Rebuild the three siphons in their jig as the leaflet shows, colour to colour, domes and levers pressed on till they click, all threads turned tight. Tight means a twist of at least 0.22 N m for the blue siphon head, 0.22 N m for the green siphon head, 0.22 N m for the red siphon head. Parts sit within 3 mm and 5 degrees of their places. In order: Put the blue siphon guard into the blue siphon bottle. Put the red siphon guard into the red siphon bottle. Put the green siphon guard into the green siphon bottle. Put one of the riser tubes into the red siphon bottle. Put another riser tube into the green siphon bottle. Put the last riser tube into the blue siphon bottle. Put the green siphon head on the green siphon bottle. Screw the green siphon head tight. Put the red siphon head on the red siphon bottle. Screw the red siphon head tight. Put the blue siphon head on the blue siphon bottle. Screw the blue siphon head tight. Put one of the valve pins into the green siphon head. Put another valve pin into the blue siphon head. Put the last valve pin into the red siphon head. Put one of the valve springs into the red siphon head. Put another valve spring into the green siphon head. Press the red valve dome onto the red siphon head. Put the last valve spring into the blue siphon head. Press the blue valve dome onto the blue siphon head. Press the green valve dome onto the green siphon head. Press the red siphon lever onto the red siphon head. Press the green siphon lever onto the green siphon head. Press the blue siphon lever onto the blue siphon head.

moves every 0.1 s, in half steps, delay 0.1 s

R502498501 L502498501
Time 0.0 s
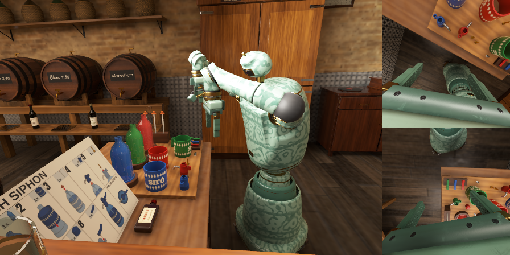C520 R512567556501600500516500401110e527527625 L522578457501600499484501599110e576544414

R502494501 L502494501
R502484501e506486500 L502484501e508478503
R504472501499500502500e511472500 L504472501499500502500e513460507
R506460500e515460499 L506458502e516448508
R506452500e518452496 L506450502e513444511
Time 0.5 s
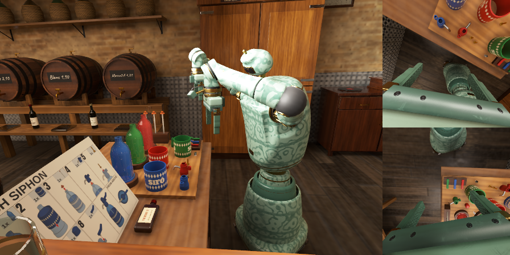C520 R512563556500600500516500401110e528524625 L523574457500600499484501599110e578539415

R502446501e519448494 L502444501e512440513
R500450500e517452495 L500450500e511446510
R502456501e514456496 L502456501e510450508
R502456501e516454497 L502456501e510450508
R500456500e516454497 L500458500e510450508
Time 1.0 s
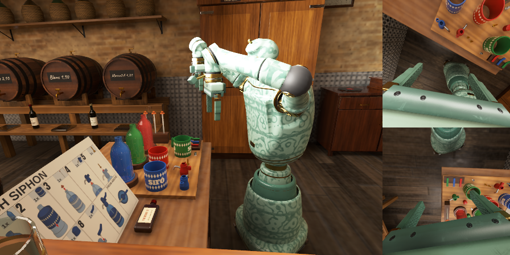C520 R513550556500600500516500401110e533511623 L523561457500600499484501599110e581525418

R500456500e514456496 L500458500e508452507
R500458500e512456496 L500458500e508452507
R499454502e514452496 L500454500e507450509
R501456503e514454496 L502454501e507450509
R502458501e512458496 L502458501e507454509
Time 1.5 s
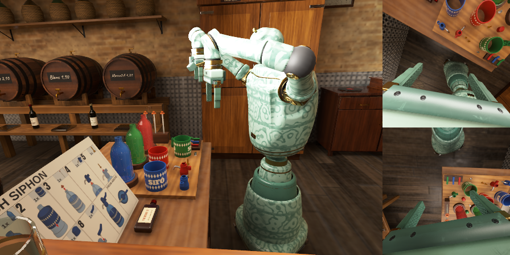C520 R513538556500600500516500401110e537499622 L523549457500600499484501599110e583511420

R500462500e510460495 L500462500e506458506
R500462500e510460495 L498462499e504458506
R500462500e510458495 L500460500e504456508
R500462500500500500500e508460494 L500462500e504456508
R500466500e506462496 L500468500500500500500e504458506
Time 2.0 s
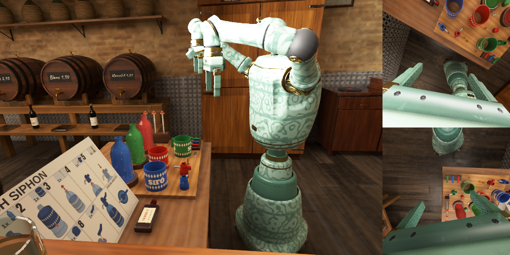C520 R513528556500600500516500401110e540488621 L523539457500600499484501599110e584500422

R498476499e503468499 L498476499e503464503
R498488499500500500500e503482499 Le502480501
hold
hold
hold
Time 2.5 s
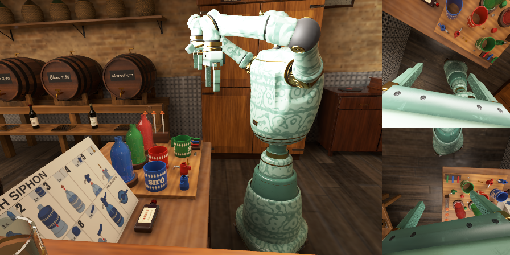C520 R512525555501600501516500401110e541482621 L522535457501600499484501599110e585493423

hold
hold
B501501501
B503505503
B506510506
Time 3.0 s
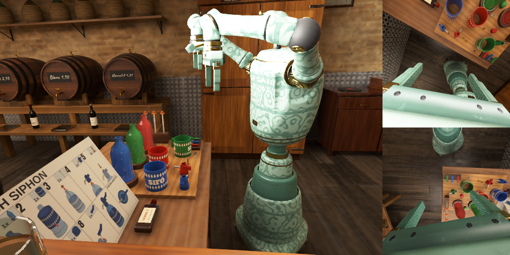C520 R512524555501600500517500401110e541481620 L522535456500600499484501599110e585493423

B508515510
B511519513
B514523516
B516527519
B518532521
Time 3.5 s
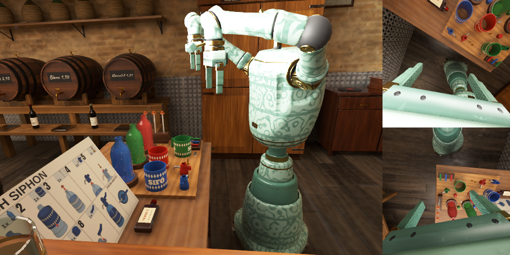C520 R508524540501600500521500402110e534481608 L523535441500600499480501598110e586493412

B520535523
B522538525
B523541527
B524543529
B525544530
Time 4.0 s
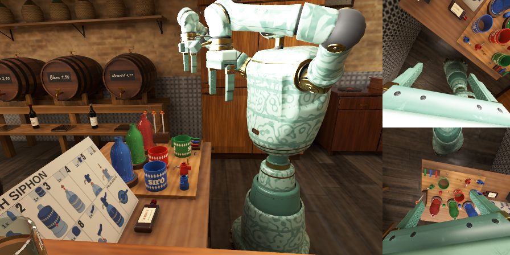C520 R501524507501600500530500405110e522481579 L525535411501600499471501596110e591493389

B526546530
B527546530
B527546531
B526546531
B525546530
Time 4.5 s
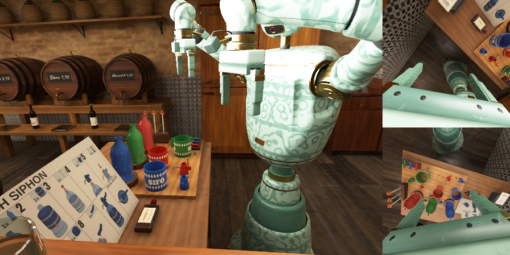C520 R497524467501600501540500409110e510481541 L532535374501600499460501592110e600493360

B524544529
B524542528
B523539526
B521536524
B519533522
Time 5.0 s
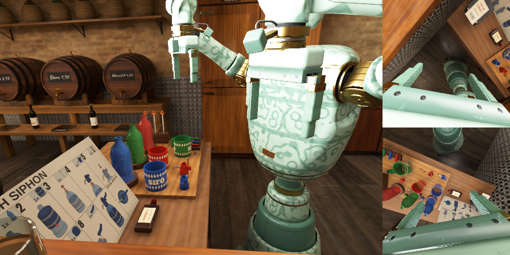C520 R498524430501600501550500413110e503481505 L541535341501600499451501587110e611493333

B517529520
L501498503 B514525517
R499500504 B512521514
B510517511
B507512508
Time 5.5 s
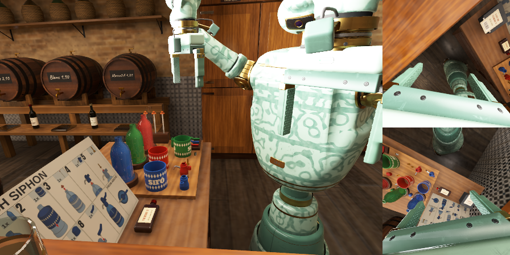C520 R500524407500600501555500417110e500481480 L549535321501600499446501584110e620493317

B504507505
hold
hold
hold
hold
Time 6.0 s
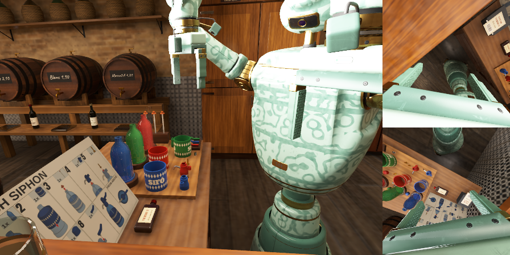C520 R501524404501600501556500417110e500481475 L551535318501600499444501583110e622493313

hold
R493514514501510496500
R483530530501524490500
R470550549502538482500
R459564562502548477500
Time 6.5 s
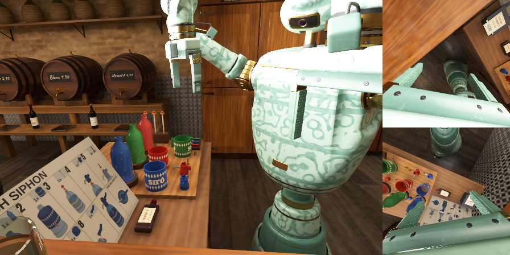C520 R498529407505600501546498411110e498484477 L551535318501600499444501583110e622493313

R454574571502556475500
R455576573503560473500
R455576573503560473500
R454576571501558473500
R452576570498558474500
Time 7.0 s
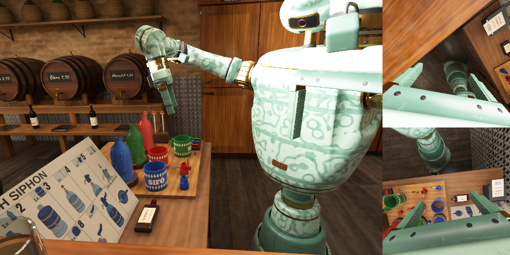C520 R487548426528596494494496400110e490501497 L551535318501600499445501583110e622493313

R450576570494558475500
R449574567491558478500
R450574565488558479500
R448574564486560478500
R445574566484560480500
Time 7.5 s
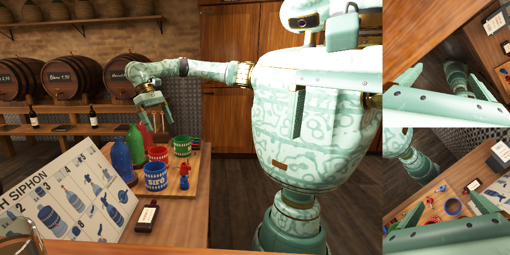C520 R474569444539587468443496418110e493518518 L551535318501600499445501583110e622493313

R443574565481558481500
R447574562481558483500
R454572547484552484500
R465570528488542487500
R482562502490526492500
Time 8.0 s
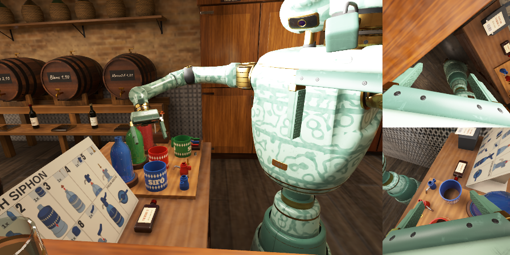C520 R460588459529573438410499457110e501529532 L551535318501600499444501583110e622493313

R497552484495514496500
R507538475498506499500
R508526477e491500488
R505512487
R501502496
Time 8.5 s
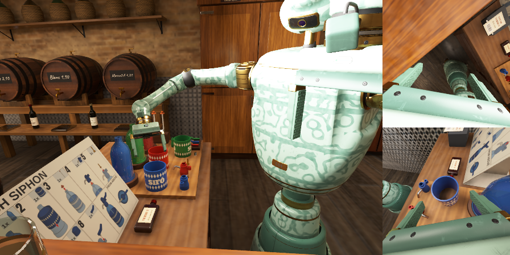C520 R460600455524570433406501466110e501532531 L551535318501600499445501583110e622493313

hold
hold
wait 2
R509512486
R516528474
R518536466
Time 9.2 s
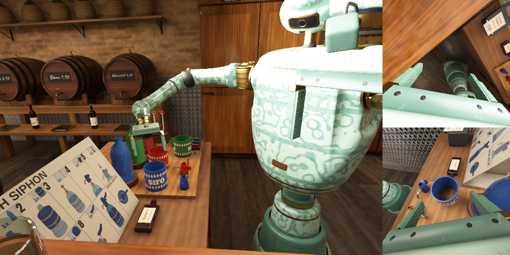C520 R460601454524570433406500466110e500532530 L551535318501600499445501583110e622493313

R516536467
R516536467
R512532470
R509526474
R507520479
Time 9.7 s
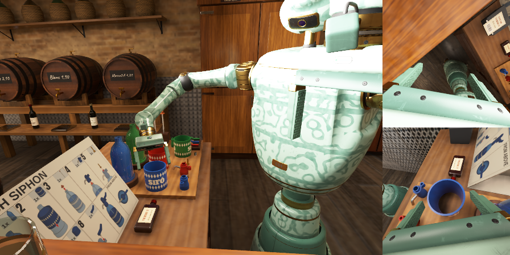C520 R464610445525570433406501466110e497536525 L551535318501600499444501583110e622493313

R504512489
R501504496
hold
R502498501
R502498501500502500460
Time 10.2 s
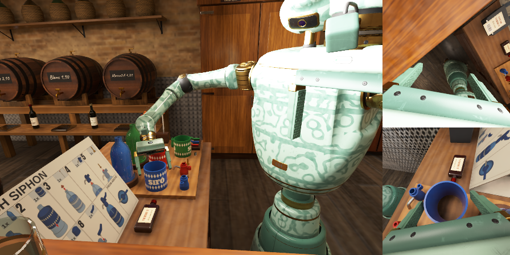C520 R465613442524570433406500466110e496538523 L551535318501600499445501583110e622493313

R502498501500502500460
R500500500500500500460
R499500502500500500490
R500500500500500500490
R502500501500500500490
hold
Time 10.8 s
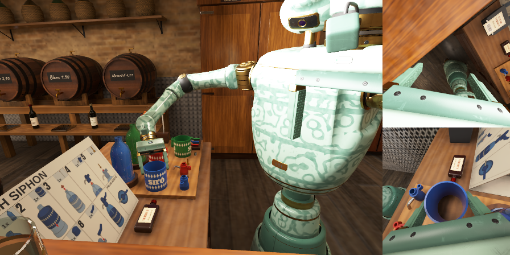C520 R465613442524570433406500467088e496538523 L551535318501600499445501583110e622493313

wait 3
R500476500
R500448500
R499414502
R502390501
R502376501
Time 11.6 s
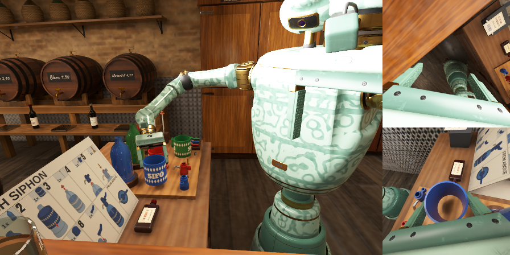C520 R465604442524571433406500467088e498534527 L551535318501600499444501583110e622493313

R499374502500500500500
R489378502500508500500
R473388505500518500500e510472514
R451402508498530499500e506472508
R428416513498544499500e506480506
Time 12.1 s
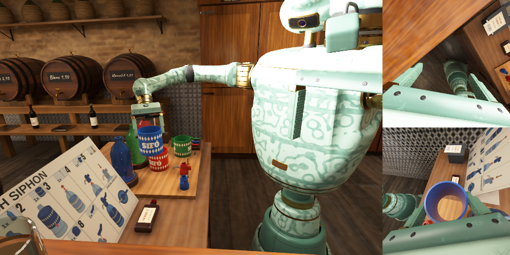C520 R462572443519571432404500473088e501526533 L551535318501600499444501583110e622493313

R405430518500560500500
R390444523500568500500
R395464523499566502500
R408486521499556502500
R438512514499540502500
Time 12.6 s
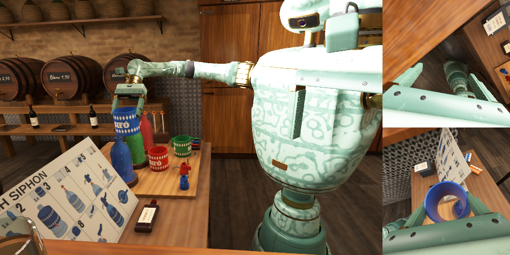C520 R438556448484571432403501524088e502522533 L551535318501600499445501583110e622493313

R463534508499524502500
R484542503
R495534502500504500500
R501520503
R502506501
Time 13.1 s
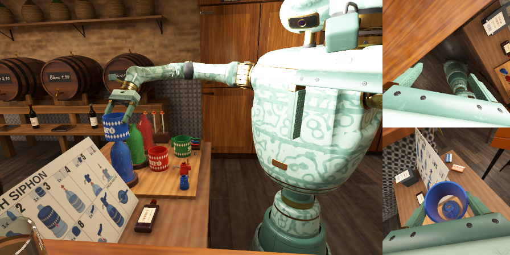C520 R428563450470571436410500543088e501523531 L551535318501600499445501583110e622493313

hold
hold
hold
R503518499
R503540497
R503562497
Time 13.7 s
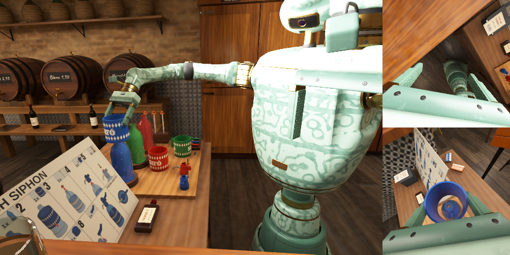C520 R428565450470571436410500543088e501524531 L551535318501600499444501583110e622493313

R503574499
R502580501
R502580501
R502580501e493516489
R500578500e489516483
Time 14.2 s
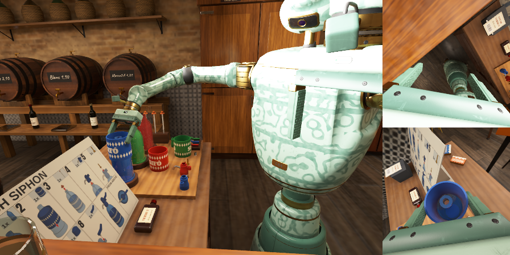C520 R429584449470571436410501543088e500529530 L551535318501600499445501583110e622493313

R500568500
R500556500
R502538501
R502526501
R500520500
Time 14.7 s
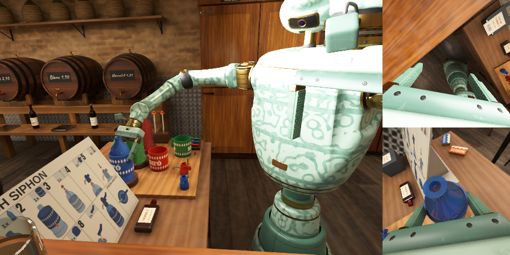C520 R429601449470571436410501543088e497533526 L551535318501600499444501583110e622493313

R500518500
hold
R500502500500500500520
hold
hold
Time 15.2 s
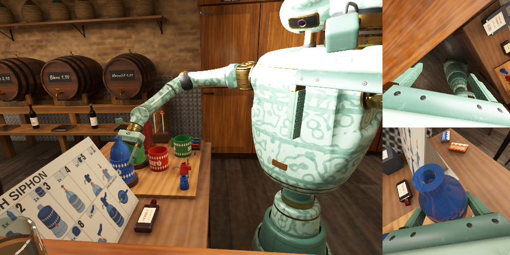C520 R429605449470571436410501543097e497535525 L551535318501600499444501583110e622493313

hold
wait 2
R506480508
R509456518
R515428529
R520406534
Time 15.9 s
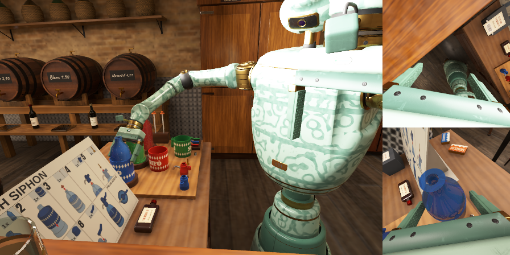C520 R430601451470571436410501543108e498533528 L551535318501600499445501583110e622493313

R520394539
R522392541
R525404543500500500500
R529420544500502500500
R537452547501504498500
